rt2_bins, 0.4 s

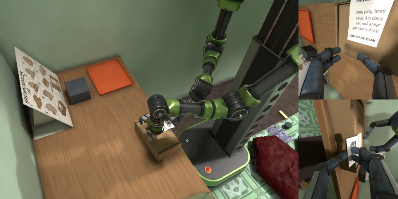R 460 -19 57, 91 7 -42, 42 2 91, 6, tips 0 -8 143, 12 15 147, -12 15 146. L 603 -19 96, 5 -55 -83, -5 83 -55, 40, tips 0 31 145, 12 -26 147, -12 -26 146. Base. Camera 915 514 1019, -33 -56 -76, -88 46 5

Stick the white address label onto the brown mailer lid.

0 135 129 126 127 129 128 251 128 126 128 128 126 127 128 125 127 128 128 128 128 128 128 128 128 125 129 128 128 128 128 128 128 128 128 128
